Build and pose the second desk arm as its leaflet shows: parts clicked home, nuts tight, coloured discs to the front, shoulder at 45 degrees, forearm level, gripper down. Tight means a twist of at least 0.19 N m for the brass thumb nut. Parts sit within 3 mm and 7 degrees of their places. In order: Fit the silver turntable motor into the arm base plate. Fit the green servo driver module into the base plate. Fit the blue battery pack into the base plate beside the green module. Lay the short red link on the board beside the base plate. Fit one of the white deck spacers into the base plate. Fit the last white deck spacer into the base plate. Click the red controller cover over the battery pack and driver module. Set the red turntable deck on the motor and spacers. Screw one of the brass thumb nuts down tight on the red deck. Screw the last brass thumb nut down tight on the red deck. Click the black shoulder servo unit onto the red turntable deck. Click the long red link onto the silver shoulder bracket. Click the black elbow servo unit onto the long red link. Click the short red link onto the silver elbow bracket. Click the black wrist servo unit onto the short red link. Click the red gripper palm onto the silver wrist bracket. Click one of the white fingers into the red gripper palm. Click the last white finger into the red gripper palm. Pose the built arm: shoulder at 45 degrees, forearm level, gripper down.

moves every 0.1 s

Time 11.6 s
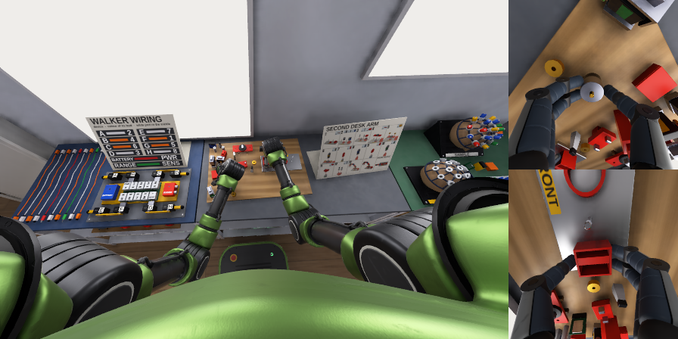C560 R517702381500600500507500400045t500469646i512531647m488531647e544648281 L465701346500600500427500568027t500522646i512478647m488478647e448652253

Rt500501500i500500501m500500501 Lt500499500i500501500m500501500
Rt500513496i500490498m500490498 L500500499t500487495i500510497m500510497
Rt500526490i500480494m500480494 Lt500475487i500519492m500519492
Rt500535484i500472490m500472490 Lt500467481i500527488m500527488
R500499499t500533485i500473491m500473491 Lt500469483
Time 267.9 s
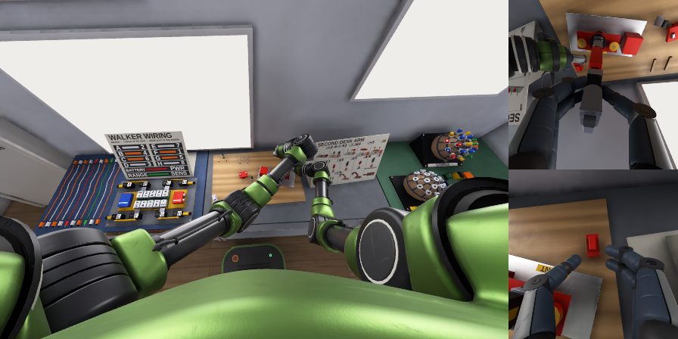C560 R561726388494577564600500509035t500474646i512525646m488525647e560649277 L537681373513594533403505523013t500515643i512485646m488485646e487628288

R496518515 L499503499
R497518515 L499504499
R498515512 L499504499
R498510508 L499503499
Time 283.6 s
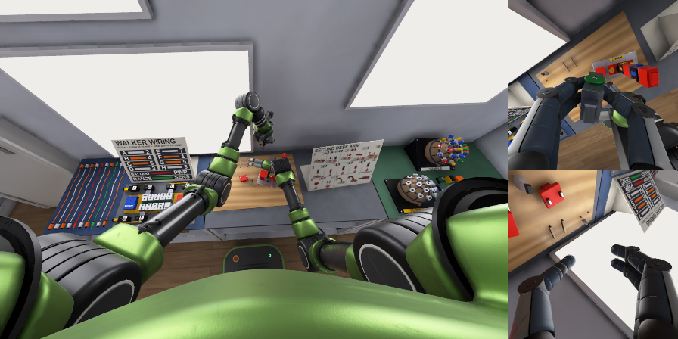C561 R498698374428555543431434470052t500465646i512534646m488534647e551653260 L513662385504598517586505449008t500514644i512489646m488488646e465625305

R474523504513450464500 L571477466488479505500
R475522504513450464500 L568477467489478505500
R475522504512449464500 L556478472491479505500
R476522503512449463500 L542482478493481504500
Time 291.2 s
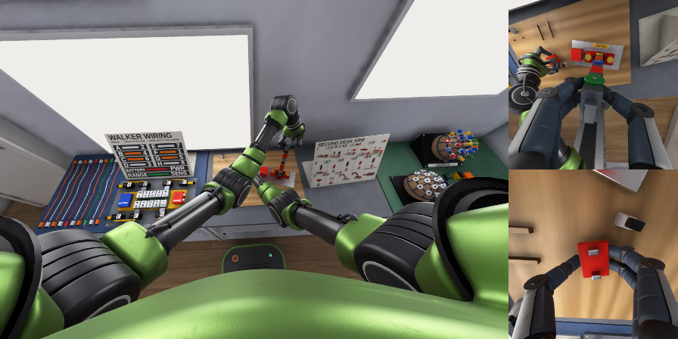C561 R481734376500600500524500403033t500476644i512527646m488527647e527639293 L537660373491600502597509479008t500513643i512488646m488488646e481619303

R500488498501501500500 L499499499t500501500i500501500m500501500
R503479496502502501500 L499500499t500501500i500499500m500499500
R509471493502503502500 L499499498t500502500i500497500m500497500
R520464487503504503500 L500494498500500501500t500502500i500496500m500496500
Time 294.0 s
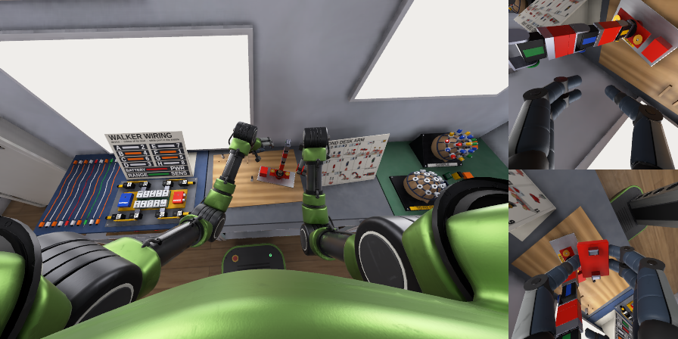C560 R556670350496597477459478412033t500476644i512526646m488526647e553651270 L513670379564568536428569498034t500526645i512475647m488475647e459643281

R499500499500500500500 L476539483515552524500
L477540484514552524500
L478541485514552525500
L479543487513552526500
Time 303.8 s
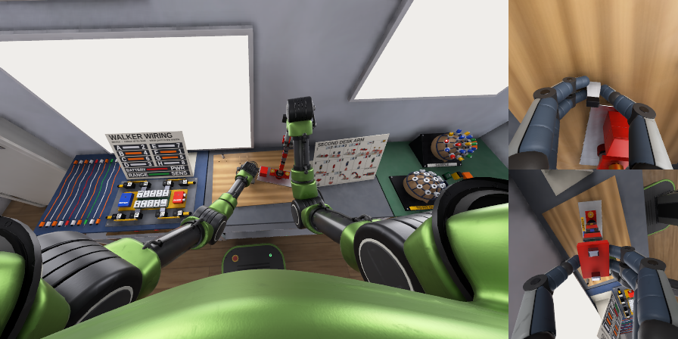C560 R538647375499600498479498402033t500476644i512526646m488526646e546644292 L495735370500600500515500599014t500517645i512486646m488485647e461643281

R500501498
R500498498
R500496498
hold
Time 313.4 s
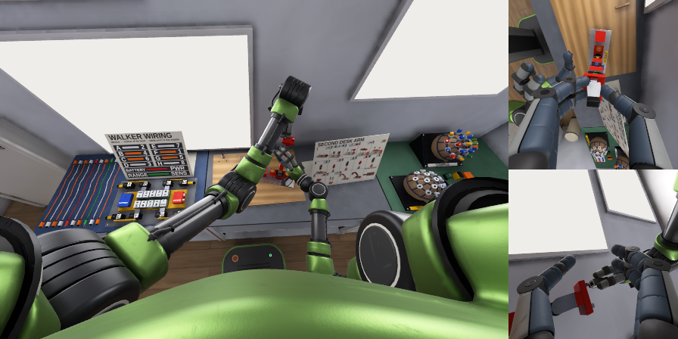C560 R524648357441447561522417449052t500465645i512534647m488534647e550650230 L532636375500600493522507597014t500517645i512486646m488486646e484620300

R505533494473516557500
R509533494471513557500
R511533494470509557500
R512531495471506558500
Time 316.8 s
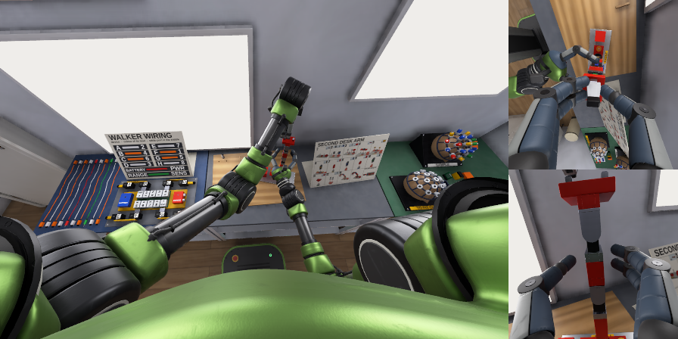C560 R537668372522487597598500478051t500466645i512533647m488534647e557651233 L532637375500600493522507597014t500517645i512486646m488486646e484620300

hold
Rt500505500i500495500m500495500
hold
Rt500505500i500495500m500495500
Rt500505500i500495500m500495500
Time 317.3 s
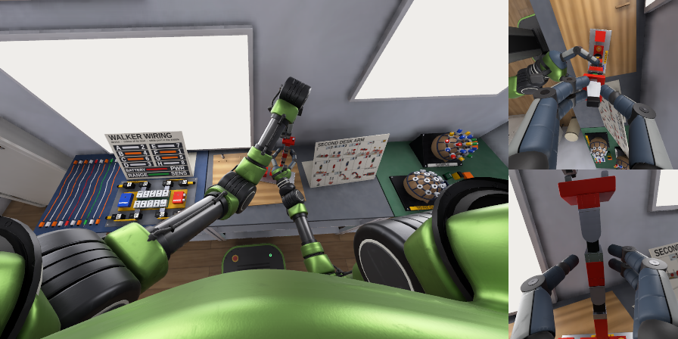C560 R537668372522487597598500478042t500470645i512529647m488529647e557651233 L532637375500600493522507597014t500517645i512486646m488486646e484620300

Rt500505500i500495500m500495500
Rt500505500i500495500m500495500 Lm500506499
Rt500505500i500495500m500495500
Rt500505500i500495500m500495500
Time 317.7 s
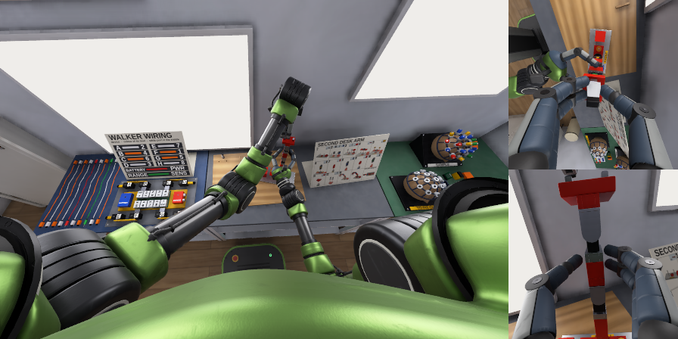C560 R537668372522487597598500478030t500476645i512523647m488524647e557651233 L532637375500600493522507597014t500517645i512486646m488485647e484620300

Rt500505500i500495500m500495500
Rt500505500i500495500m500495500
Rt500505500i500495500m500495500
Rt500505500i500499500m500499500
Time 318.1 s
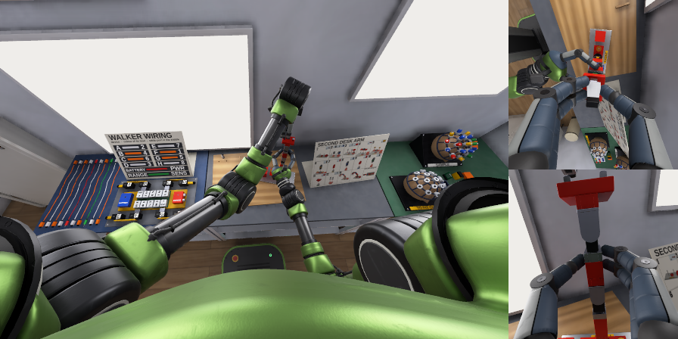C560 R537668372522487597598500478020t500482645i512519647m488519647e557651233 L532637375500600493522507597014t500517645i512486646m488486647e484620300

Rt500505498i500495498m500495498
Rt500517492i500484494m500485494
Rt500528484i500475489m500475489
Rt500530482i500472487m500473487
Rm500473487
Rm500473488
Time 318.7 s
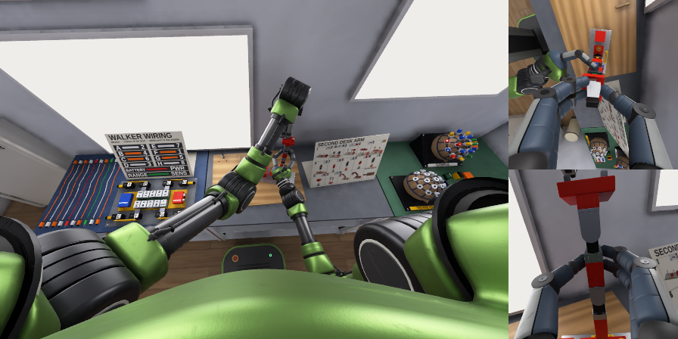C560 R537668372522487597597500478015t500485644i512518646m488518646e557651233 L532637375500600493522507597014t500517645i512486646m488486647e484620300

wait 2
L499500498501500500500
L499501497502499499500
L499502496503499499500i500505499m500507497
L499502496503500499500
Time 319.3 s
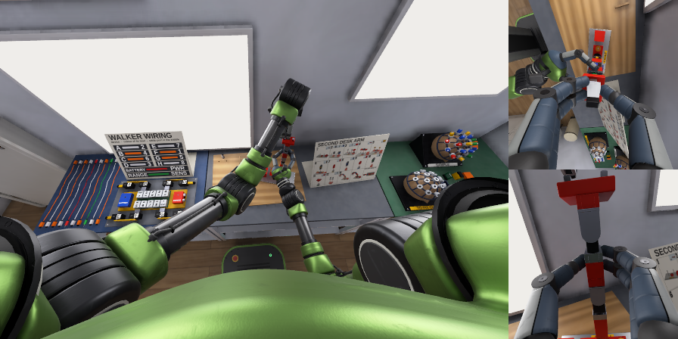C560 R537668372522487597597500478015t500485644i512518646m488518646e557651233 L532637375501600494522506597014t500517645i512486646m488486647e484622299

L499503497503500499500
L499504498
L499504499
L499504499
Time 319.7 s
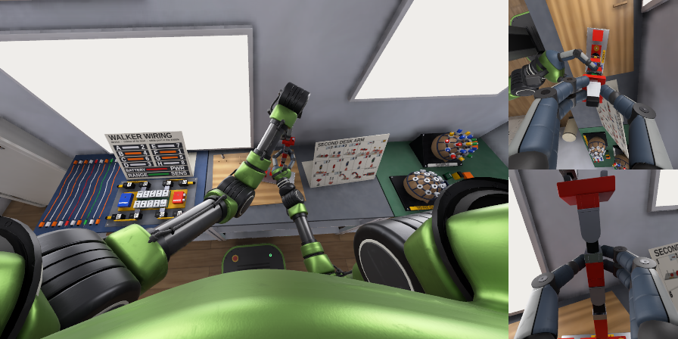C560 R537668372522487597597500478015t500485644i512518646m488518646e557651233 L533638375501600497522503598014t500517645i512486647m488486647e483623298

L499504499
L499504498
hold
hold
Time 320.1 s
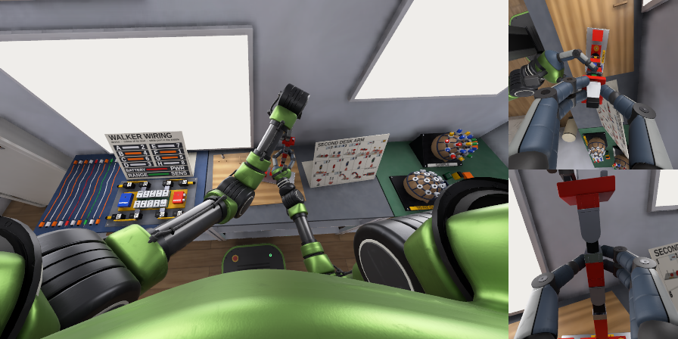C560 R537668372522487597597500478015t500485644i512518646m488518646e557651233 L533639375501600497522503598014t500517645i512486647m488486647e483624297

L499501499
hold
hold
L499501499
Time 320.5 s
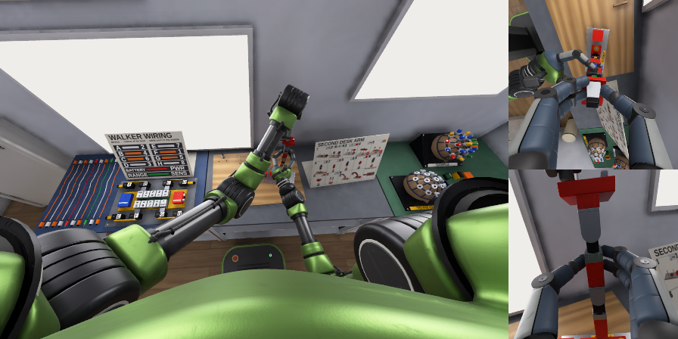C560 R537668372522487597597500478015t500485644i512518646m488518646e557651233 L532640375501600497522503598014t500517645i512486647m488486647e483624297

L499503499
L499503499
L499502499
L499501499
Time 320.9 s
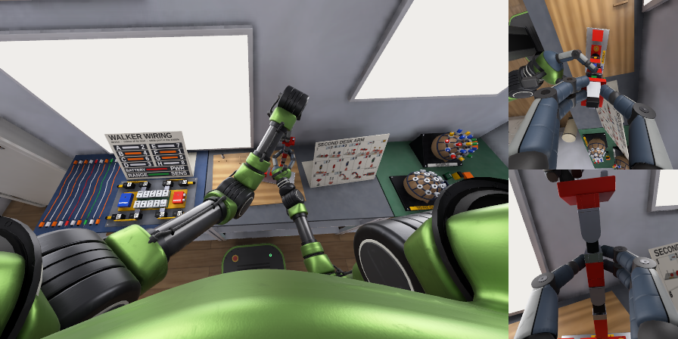C560 R537668372522487597597500478015t500485644i512518646m488518646e557651233 L532641375501600497522503598014t500517645i512486647m488486647e483624297

hold
L499500498
hold
hold
Lt500497499i500503499m500503499
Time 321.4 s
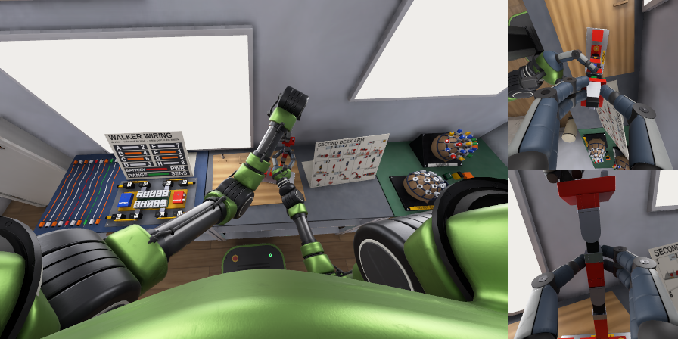C560 R537668372522487597597500478015t500485644i512518646m488518646e557651233 L532641375501600497522503598015t500518645i512486647m488485647e483624297

Lt500499500i500501500m500501500
Lt500501500i500498500m500499500
Lt500503500i500497500m500497500
Lt500504500i500496500m500496500
Lt500506500i500492500m500493500
Lt500504500
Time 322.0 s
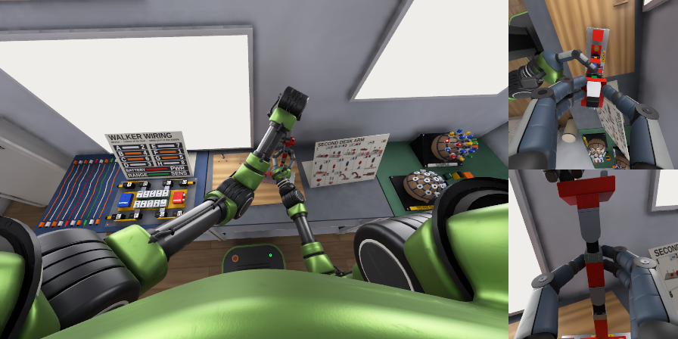C560 R537668372522487597597500478015t500485644i512518646m488518646e557651233 L533641375501600497522503598024t500522645i512481647m488481647e483624297

Li500496500
hold
hold
L499497499
L499494499
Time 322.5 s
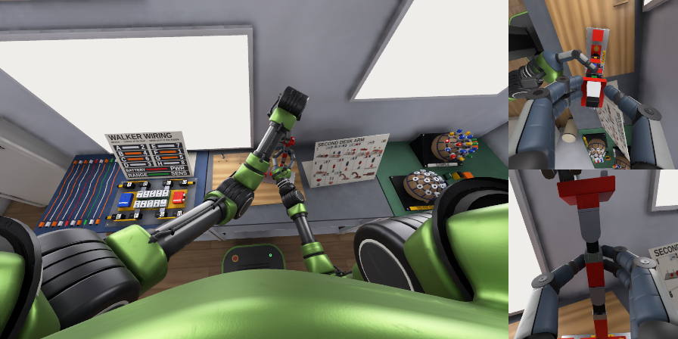C560 R537668372522487597597500478015t500485644i512518646m488518646e557651233 L532641375501600497522503598030t500524645i512477647m488477647e483624297

Rt500528484 L499489499501500500500
L499485499502500500500
L499482499503500500500
L499481499
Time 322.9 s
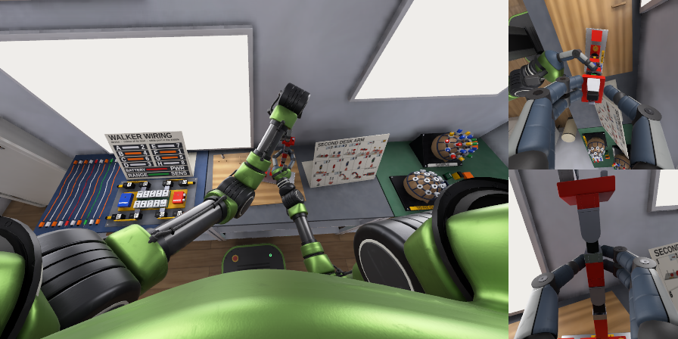C560 R537668372522487597597500478015t500485644i512518646m488518646e557651233 L532637375501600498522501598030t500524645i512477647m488477647e484623297

L499479498502500501500
L499478496
L498480492
L496485487
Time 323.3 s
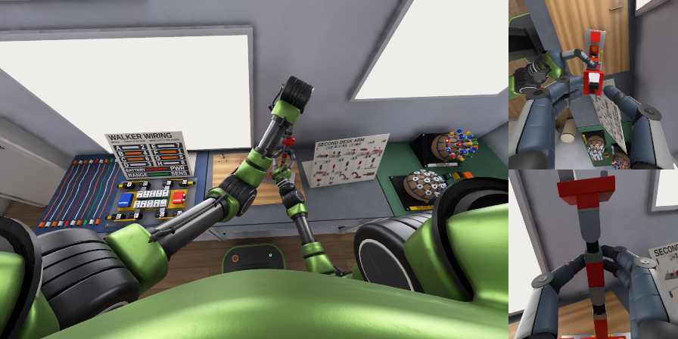C560 R537668372522487597597500478015t500485644i512518646m488518646e557651233 L532631374500600500522500598030t500524645i512477647m488477647e485622298

L495492485
L495499484
L496504487
L498507491
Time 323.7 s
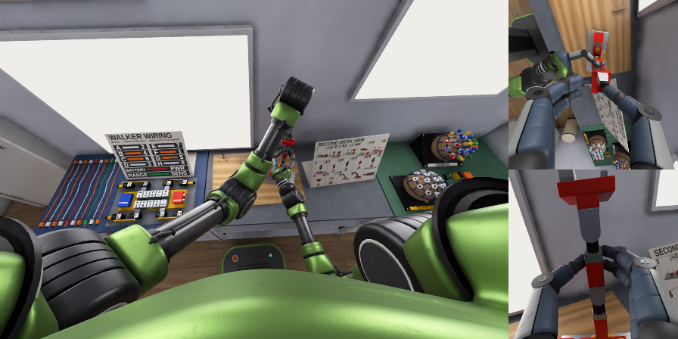C560 R537668372522487597597500478015t500485644i512518646m488518646e557651233 L531630370500600500522500598030t500524645i512477647m488477647e485624296

L499507495
L500508497
L500509498
L500510498t500501501
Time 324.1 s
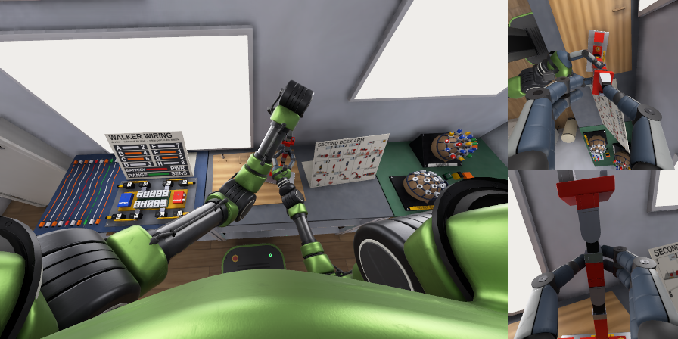C560 R537668372522487597597500478015t500485644i512518646m488518646e557651233 L531631369501600501522499598029t500523644i512477647m488477647e484625295

Ri500472486m500473487 L500509498499500500500
Lt500502502
L499505497
L499501497
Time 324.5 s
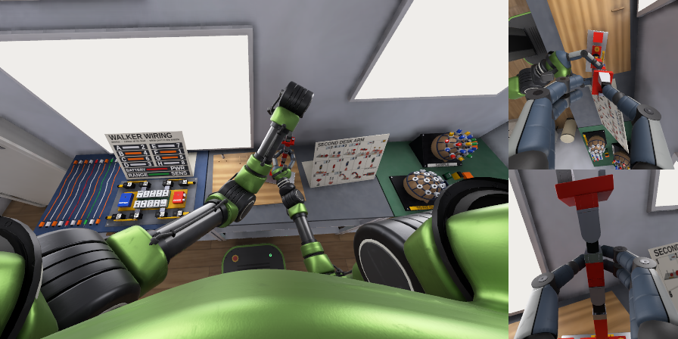C560 R537668372522487597597500478015t500485644i512517646m488518646e557651233 L531631370501600502521498598028t500523645i512477647m488477647e484625295

L499497499t500503503
L500493502t500503502
L501493507
L502495512t500501500
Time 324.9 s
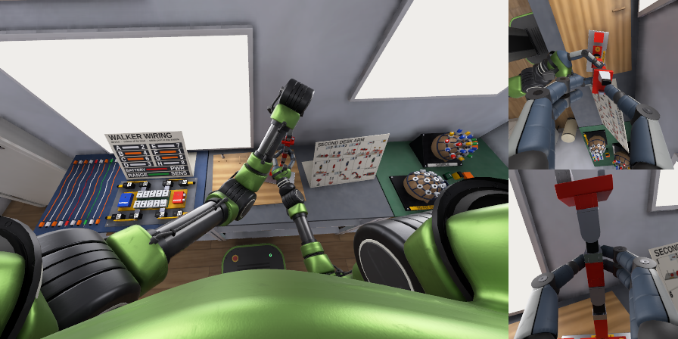C560 R537668372522487597597500478015t500485644i512517646m488518646e557651233 L531630370500600500521500598031t500526647i512477647m488477647e485624296

L502502514t500499499
L502512513
L501521509
L500526504
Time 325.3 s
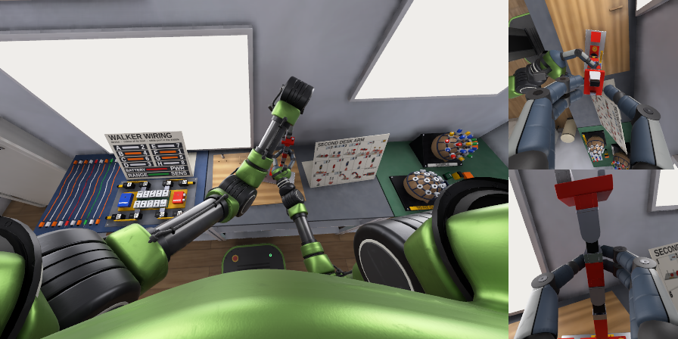C560 R537668372522487597597500478015t500485644i512517646m488518646e557651233 L533633374500600500522500598030t500525646i512477647m488477647e485622298

L499526501
L499522499
L499515499
hold
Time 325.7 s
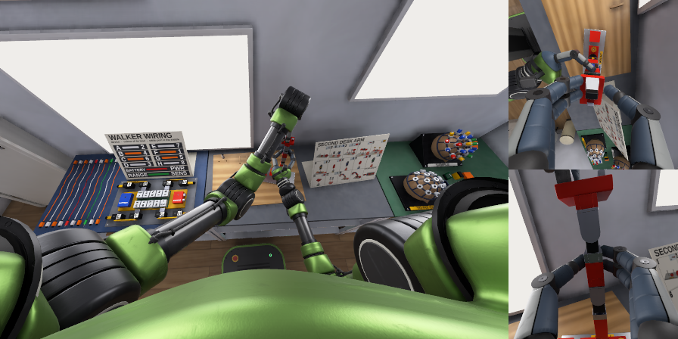C560 R537668372522487597597500478015t500485644i512517646m488518646e557651233 L533640375500600500522500598030t500524646i512477647m488477647e483625296

hold
hold
hold
hold
Lt500494500i500506500m500506500
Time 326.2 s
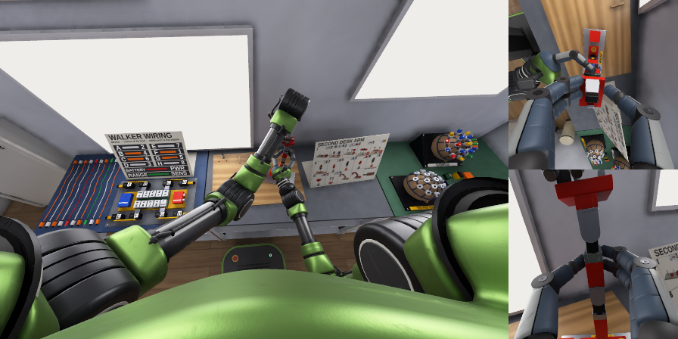C560 R537668372522487597597500478015t500485644i512517646m488518646e557651233 L533641375500600500522500598030t500524646i512477647m488477647e483625296

hold
Lt500494500i500506500m500506500
Lt500494500m500506500
Lt500494499i500501499m500506499
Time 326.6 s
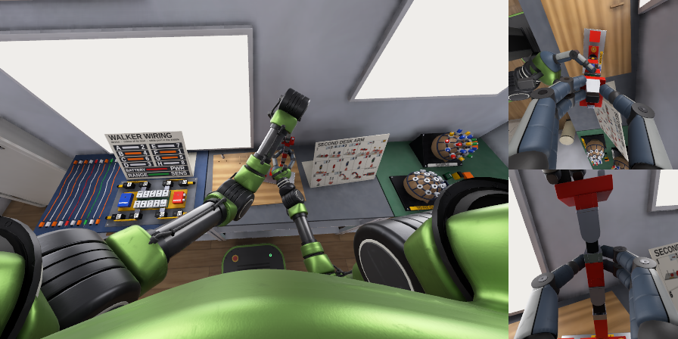C560 R537668372522487597597500478015t500485644i512517646m488518646e557651233 L533641375500600500522500598016t500517646i512482647m488485647e483625296

Lt500494499m500506499
Lt500499499m500506500
hold
Lm500505500
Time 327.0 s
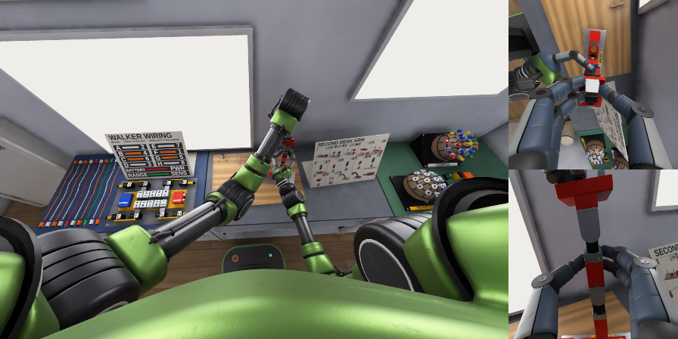C560 R537668372522487597597500478015t500485644i512517646m488518646e557651233 L533641375500600500522500598013t500516646i512481647m488491647e483625296

Li500501500m500505500
Lt500497499i500503499m500502499
Lt500493498i500505498m500503498
Lt500492497i500507498m500503498
hold
Li500507498
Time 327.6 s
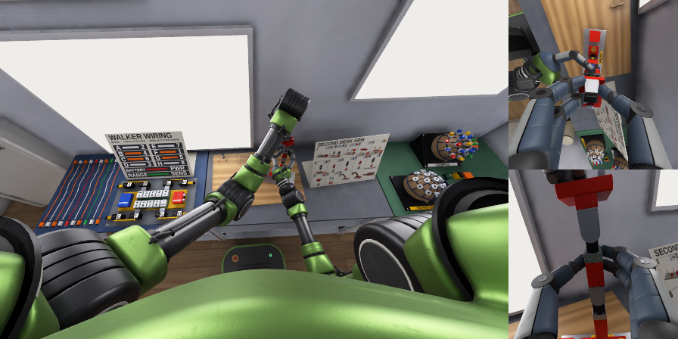C561 R537668372522487597597500478015t500485644i512517646m488518646e557651233 L533641375500600500521500598008t500514645i512481647m488497645e483625296

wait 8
L498497498
L498496498
L499495498
L499495499
hold
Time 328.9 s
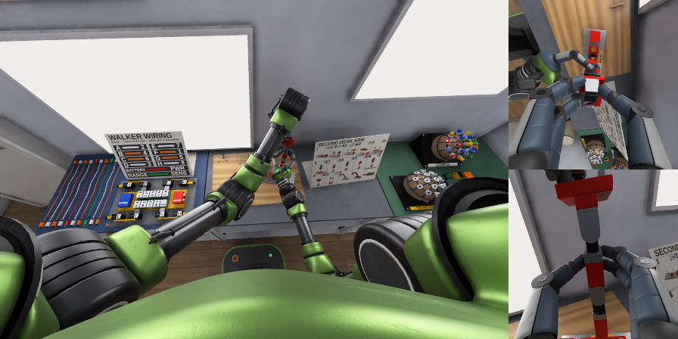C561 R537668372522487597597500478015t500485644i512517646m488517646e557651232 L533641375500600500521500598008t500514645i512481647m488497645e483625296

Lt500494498i500508498
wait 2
Rt500515494i500485495m500486495 Lt500497499i500504499
Rt500499500i500499500m500499500 L499499499t500500499i500500499
R499499499t500499500i500501500m500501500 Lt500502500i500498500m500498500
R499499498t500498500i500503500m500503500 L499498499t500503500i500497500m500497500
R498500494t500497500i500503500m500503500 L499493498t500504500i500496500m500495500
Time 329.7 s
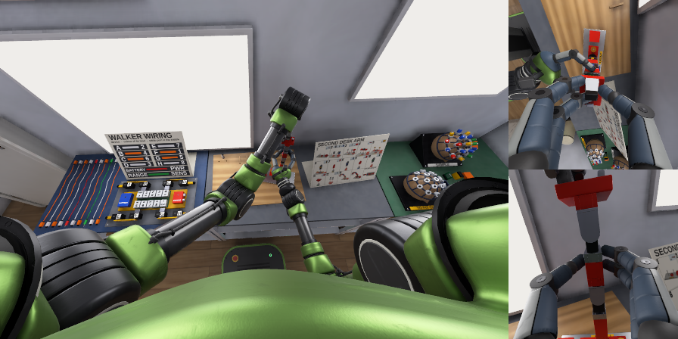C560 R537668372522487597598500478020t500482645i512520647m488520647e557651233 L533640375500600500522500598011t500516645i512480647m488495645e483625296

R496501488t500492500i500508500m500508500 L499487498t500508500i500492500m500487501
R495502480t500485501i500513500m500512500 L499477498i500496500m500484502
R493501475i500511500 L496470500500498501500i500500499
R488492475499497500500 L480473507499494501500i500503500m500492501
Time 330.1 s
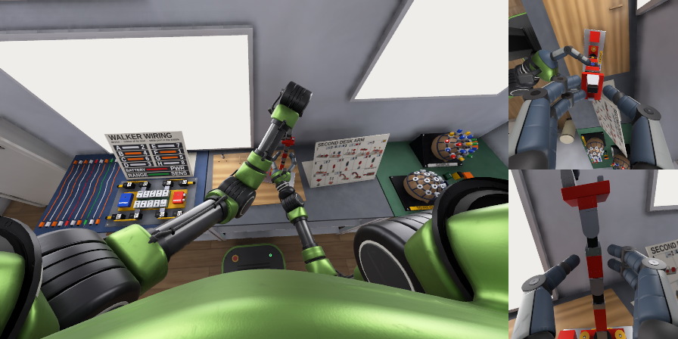C560 R536669367522487597598500478044t500469645i512531647m488530647e558650229 L533635375500600500521500598029t500523645i512474647m488481646e485623298

R484481479497493500500 L461484515497490502500t500501501
R479469484497489500500 L445501524496486502500
R475460488498487500500t500499500 L438514530496483503500
R473454491499487498500 L435524532497482503500
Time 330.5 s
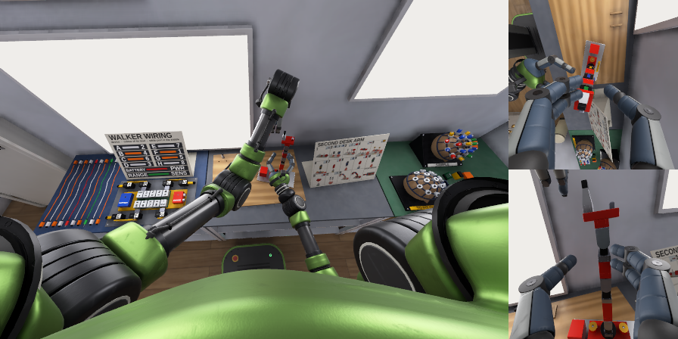C560 R529661362512489599599500488049t500467646i512533647m488533647e561648223 L518633382498600496508504600030t500524646i512477647m488478647e480621303

R473452493500487497500 L435528532499482503500
R476456493500489496500 L435531531500482502500
R480463494499491496500 L435531530500482502500
R485472495499493496500 L434532528501482501500
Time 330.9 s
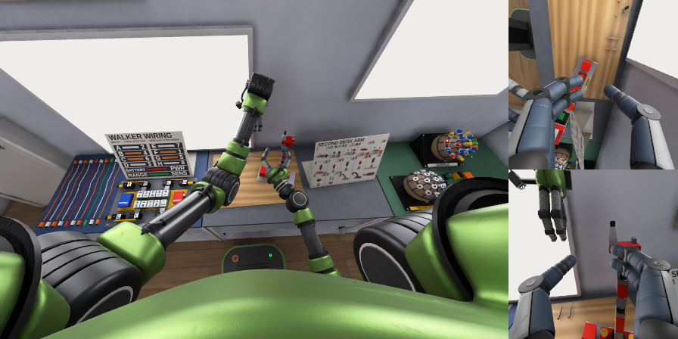C560 R521647360499490599600497500050t500466646i512533647m488533647e562647221 L498642392497600494487505599030t500524646i512477647m488477647e471622306

R490480497 L433533527501482501500
R494488498 L433534526502483501500
L433534525502483501500
L433534523503483500500
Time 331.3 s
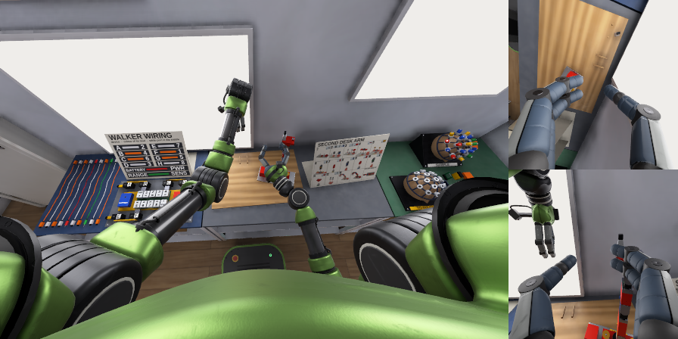C560 R519642359495491599600494504050t500466646i512533647m488533647e562647221 L476653401497600494468504595030t500524646i512477647m488477647e462623308

L433535521503483500500
L433537519504484500500
L436538517504484499500
L448538513504486499500
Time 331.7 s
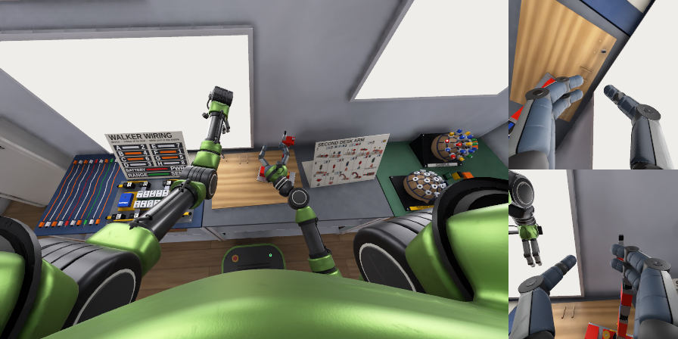C560 R519642359495490599600494504050t500466646i512533647m488533647e562647221 L455665408498600497451502587030t500524646i512477647m488477647e453624310

L463536509504489499500
L479529504
L490521501
L497511499501499500500
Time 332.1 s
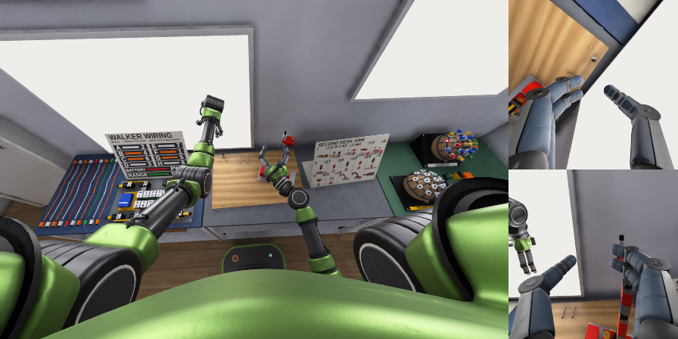C561 R519642359495490599600494504050t500466646i512533647m488533647e562647221 L446676411500600500443500582030t500524646i512477647m488477647e449624310

L499505499
hold
hold
hold
hold
